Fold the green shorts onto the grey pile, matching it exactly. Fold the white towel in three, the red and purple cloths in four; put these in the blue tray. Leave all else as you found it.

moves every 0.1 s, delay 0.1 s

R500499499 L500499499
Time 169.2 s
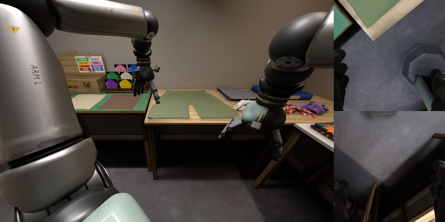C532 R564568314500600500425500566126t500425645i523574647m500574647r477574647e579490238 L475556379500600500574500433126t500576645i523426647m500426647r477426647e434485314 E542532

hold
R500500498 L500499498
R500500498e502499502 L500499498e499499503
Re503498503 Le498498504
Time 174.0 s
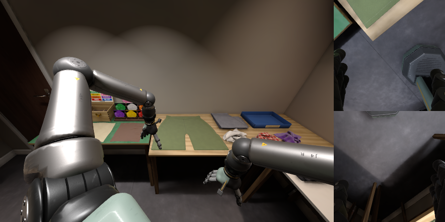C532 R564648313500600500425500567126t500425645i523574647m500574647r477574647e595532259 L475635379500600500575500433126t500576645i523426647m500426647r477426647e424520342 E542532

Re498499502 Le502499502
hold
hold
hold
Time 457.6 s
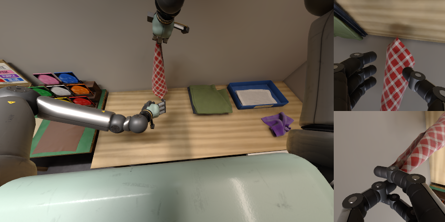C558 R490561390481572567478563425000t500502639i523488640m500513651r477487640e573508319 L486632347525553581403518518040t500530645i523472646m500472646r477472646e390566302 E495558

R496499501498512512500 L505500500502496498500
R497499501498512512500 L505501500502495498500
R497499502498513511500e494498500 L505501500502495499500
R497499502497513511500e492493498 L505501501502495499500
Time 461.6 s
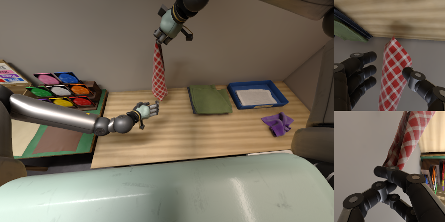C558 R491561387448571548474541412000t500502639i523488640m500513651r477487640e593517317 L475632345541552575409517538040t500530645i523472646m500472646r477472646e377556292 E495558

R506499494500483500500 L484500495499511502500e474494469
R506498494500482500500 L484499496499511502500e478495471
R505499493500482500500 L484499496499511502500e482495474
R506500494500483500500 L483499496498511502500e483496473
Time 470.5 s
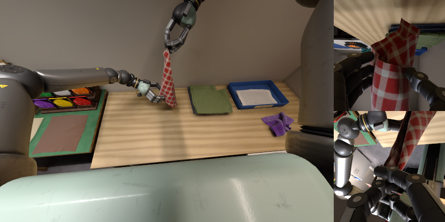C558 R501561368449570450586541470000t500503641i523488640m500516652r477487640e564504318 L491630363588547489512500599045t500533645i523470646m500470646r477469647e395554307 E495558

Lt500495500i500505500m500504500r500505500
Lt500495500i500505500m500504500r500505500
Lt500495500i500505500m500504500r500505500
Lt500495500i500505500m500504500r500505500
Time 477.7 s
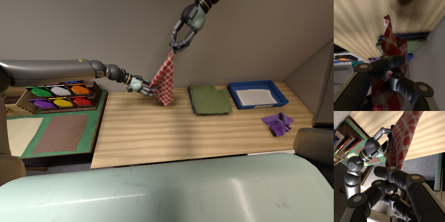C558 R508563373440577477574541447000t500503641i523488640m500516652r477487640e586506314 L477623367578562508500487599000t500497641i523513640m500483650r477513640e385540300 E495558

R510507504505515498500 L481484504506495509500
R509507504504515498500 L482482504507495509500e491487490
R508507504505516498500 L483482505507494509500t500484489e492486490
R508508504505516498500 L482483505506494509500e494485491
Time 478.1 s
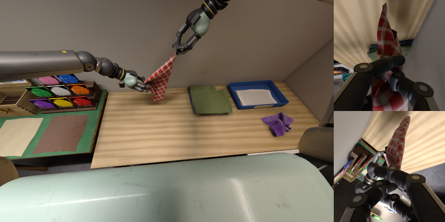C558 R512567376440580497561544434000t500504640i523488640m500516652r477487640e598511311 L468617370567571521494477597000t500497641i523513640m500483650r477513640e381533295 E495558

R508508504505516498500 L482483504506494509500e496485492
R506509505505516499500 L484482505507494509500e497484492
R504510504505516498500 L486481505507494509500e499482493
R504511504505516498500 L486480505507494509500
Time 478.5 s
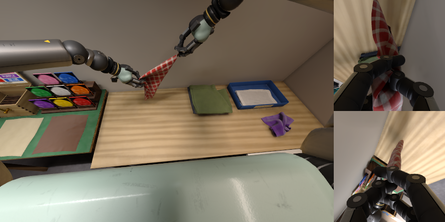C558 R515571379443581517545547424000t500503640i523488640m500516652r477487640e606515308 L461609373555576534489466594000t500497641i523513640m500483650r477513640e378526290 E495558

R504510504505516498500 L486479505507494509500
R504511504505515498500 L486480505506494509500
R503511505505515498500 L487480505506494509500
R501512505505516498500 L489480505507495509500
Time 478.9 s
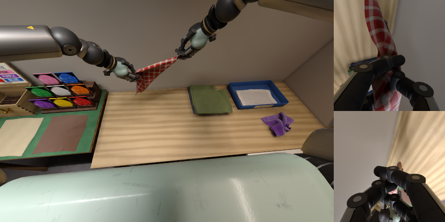C558 R516576382451580535528552419000t500504640i523488640m500516652r477487640e608517307 L455601376541579546486456589000t500496641i523513640m500483650r477512640e379519287 E495558

R499513504505516498500 L491479505507495508500
R498514504505516498500 L492478505507494508500
R498514504505516497500 L491478506507494509500e506492502
R499514504505516497500 L492478506506494509500e507493503
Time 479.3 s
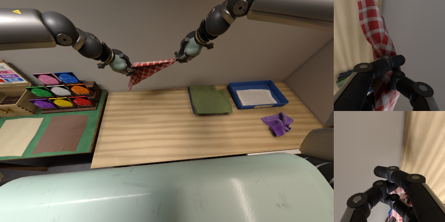C558 R515582385464578551510557419000t500505640i523488640m500516652r477487640e605518310 L451592379527578557486445582000t500496640i523513640m500483650r477511641e381514287 E495558

R499513504504515498500 L492480505506494508500e509490503
R500509502503510498500 L494487502504496505500
hold
R503501499500501499500 L498498499
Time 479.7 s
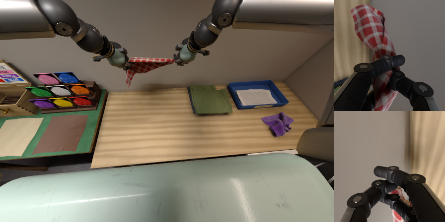C558 R514586386473576559499561421000t500504640i523488640m500516652r477487640e600517313 L449586380517576562486439578000t500496640i523513640m500483650r477509642e383510287 E495558

hold
L499499499
hold
hold
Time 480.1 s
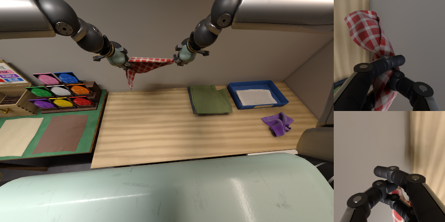C558 R514586386473576559499561421000t500505640i523488640m500516652r477487640e600517313 L449586380517576562486439578000t500496640i523513640m500483650r477509642e383510287 E495558

hold
hold
hold
hold
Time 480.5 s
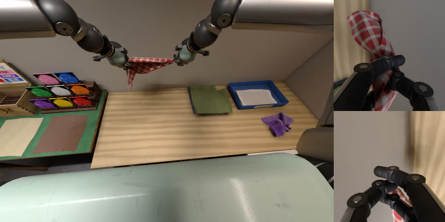C558 R514586386473576559499561421000t500504640i523488640m500516652r477487640e600517313 L449586380517576562486439578000t500496640i523513640m500483650r477509642e383510287 E495558

hold
hold
hold
hold
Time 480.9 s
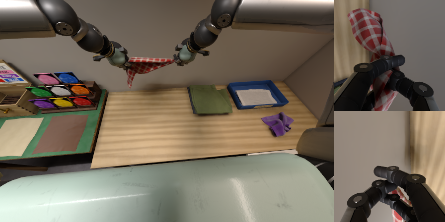C558 R514586386473576559499561421000t500504640i523488640m500516652r477487640e600517313 L449586380517576562486439578000t500496640i523513640m500483650r477509642e383510287 E495558

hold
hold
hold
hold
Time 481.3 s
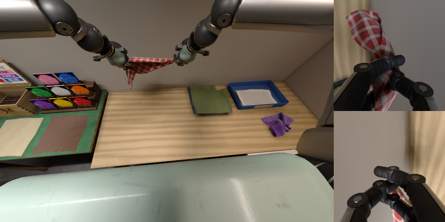C558 R514586386473576559499561421000t500505640i523488640m500516652r477487640e600517313 L449586380517576562486439578000t500496640i523513640m500483650r477509642e383510287 E495558

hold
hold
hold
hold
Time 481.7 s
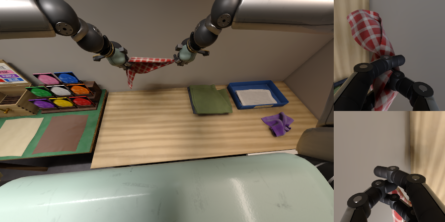C558 R514586386473576559499561421000t500504640i523488640m500516652r477487640e600517313 L449586380517576562486439578000t500496640i523513640m500483650r477509642e383510287 E495558

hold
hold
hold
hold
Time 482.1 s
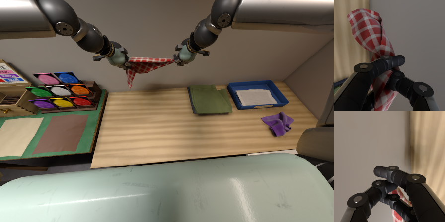C558 R514586386473576559499561421000t500504640i523488640m500516652r477487640e600517313 L449586380517576562486439578000t500496640i523513640m500483650r477509642e383510287 E495558

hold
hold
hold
R500512502499500499500 L496511501499500500500
R497524505498500498500e488507510 L493523504498500501500
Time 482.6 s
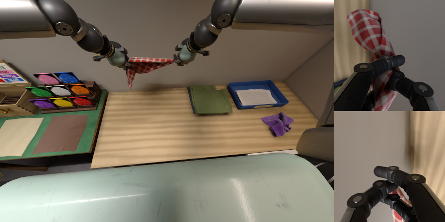C558 R514587387473576559499561421000t500504640i523488640m500516652r477487640e600518314 L449588381516577562486440578000t500496640i523513640m500483650r477509642e383511288 E495558

R495531507497500497500 L492530507
R495531507497500497500 L492530507498500500500
R495530506498501498500 L493529506497499501500
R496529505498501498500 L494527505
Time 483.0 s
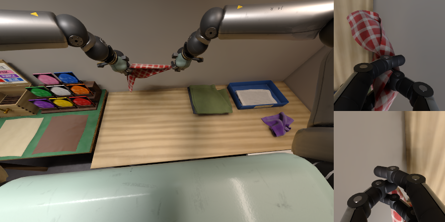C558 R511600390475579556500558418000t500504640i523488640m500516652r477487640e594522318 L446600384514579559487442580000t500496640i523513640m500483650r477509642e385516292 E495558

R496530504498500498500 L494528505498500501500e499524510
R495529505498500497500 L493529505
R494530503498500497500 L493530503498500501500
R494531500498500497500e482513510 L493531500497500502500
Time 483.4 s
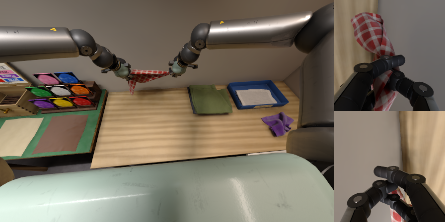C558 R508613392478581554501555417000t500505640i523488640m500516652r477487640e588529323 L443613387513581557488444582000t500496640i523513640m500483650r477509642e385524296 E495558

R495531498497500497500e480513510 L494531498497500502500
R496530498497500497500e481514509 L495530498497499502500
R496532498498500497500 L495531498497499501500
R495530497498500497500 L495530496497500501500
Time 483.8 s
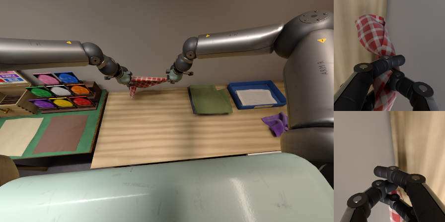C558 R505626392481584551503552415000t500504640i523488640m500516652r477487640e581534326 L441626386509584554488447584000t500496640i523513640m500483650r477509642e387530300 E495558

R497525487497500497500 L497526487497500502500e499518503
R500520477497500497500 L499520477497500502500e495518500
R501516472497501497500 L501516472497499502500e495512498
R501516471497501497500 L501516471496499502500e498506499
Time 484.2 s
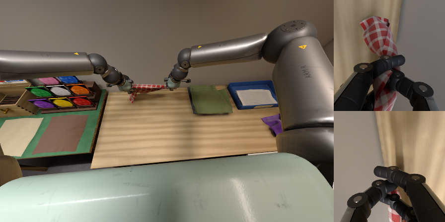C558 R505636384485587547504548413000t500504640i523488640m500516652r477487640e578538327 L440636379506586550489451586000t500496640i523513640m500483650r477510642e386536299 E495558

R501517471496500497500 L501517472496500502500
R501517473496500497500 L501517473496500502500
R501519473496500497500 L501520472496500502500
R502521471496500497500 L502523471496500501500
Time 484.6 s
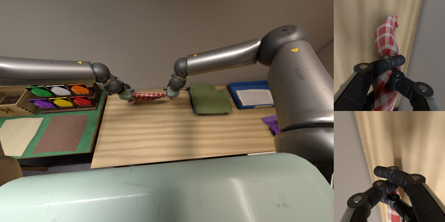C558 R505644372489590542506543410000t500505640i523488640m500516652r477487640e576541328 L441644367504589545491456589000t500496640i523513640m500483650r477510642e385539299 E495558

R503521470496500497500e493510502 L503523471495500501500
R503521470496501498500e491510502 L503523471495499502500e501516504
R503522471496501498500 L504523471495499502500e500523500
R502522471496500497500 L503524471495500502500e500520502
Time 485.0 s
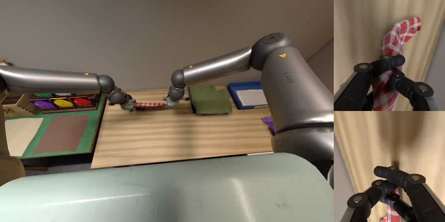C558 R506654360493593537507538408000t500504640i523488640m500516652r477487640e573546329 L442655355501592538491462592000t500496640i523513640m500483650r477510641e385546300 E495558

R502523471494500497500 L503525471495500501500e503514503
R503523471493500497500 L503526471494500501500
R503523471493500497500 L504526471493500502500
R503521473494500498500 L503523474493500502500
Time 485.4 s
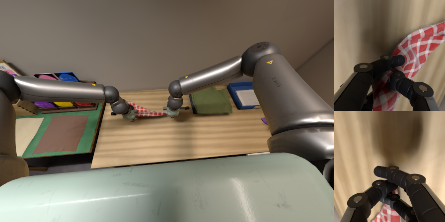C558 R507664347497596528508529405000t500504640i523488640m500516652r477487640e570553330 L443667342499595530492470595000t500496640i523513640m500483650r477511641e387552301 E495558

R502513483 L502514483
L501504493
hold
hold
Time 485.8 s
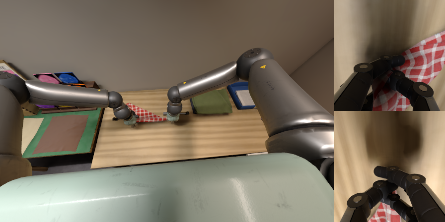C558 R507668343498597526509526404000t500505640i523488640m500516652r477487640e569555329 L443671338498596526492474596000t500496640i523513640m500483650r477511641e388555302 E495558

R501499499
hold
L501499500
hold
L501499500
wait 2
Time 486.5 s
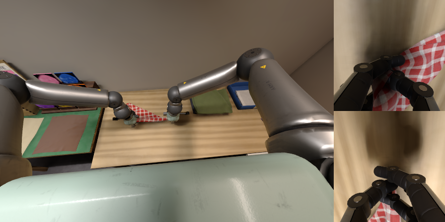C558 R507668343498597526509526404000t500504640i523488640m500516652r477487640e569555329 L443671338498596526492474596000t500496640i523513640m500483650r477511641e388555302 E495558

L500499499
Lt500489492i500497501m500522491r500498500
Lt500506500i500484504m500509495r500483504
Lt500524504i500465506m500494497r500467506
Lt500530505i500462505m500488497r500465505
